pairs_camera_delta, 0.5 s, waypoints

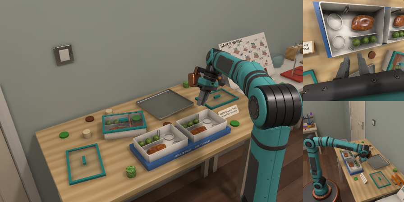R 241 10 1336, -28 93 25, -72 -3 -69, 22. Base. Camera 812, -4 -86 -51

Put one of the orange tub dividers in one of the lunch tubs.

position x=+59 y=-76 z=+134 rotation rx=+6.7 ry=-25.6 rz=-21.9 | base forward=+0 left=+0 turn_left=+0.0
